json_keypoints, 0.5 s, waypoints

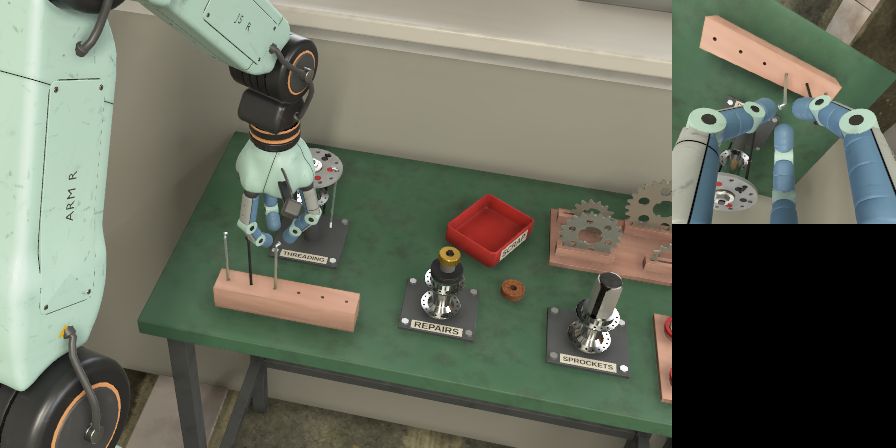R 307 -236 146, 0 0 -100, 41 91 0, 17, tips 0 -16 147, 14 8 147, -14 8 146. Camera -463 -165 872, 72 -14 -68, -15 -99 4
{"arm": {"points": [306.9, -235.8, 266.1, 299.8, -252.8, 146.1, 314.8, -219.2, 146.1], "thumb": [0.0, -16.3, 146.6], "index": [14.5, 8.4, 146.7], "middle": [-14.0, 8.0, 146.4]}}

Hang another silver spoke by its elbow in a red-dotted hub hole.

{"arm": {"points": [307.3, -235.5, 243.8, 301.7, -249.8, 123.8, 313.5, -221.5, 123.8], "thumb": [0.0, -11.3, 146.5], "index": [9.5, 5.4, 146.7], "middle": [-10.0, 6.0, 146.4]}}
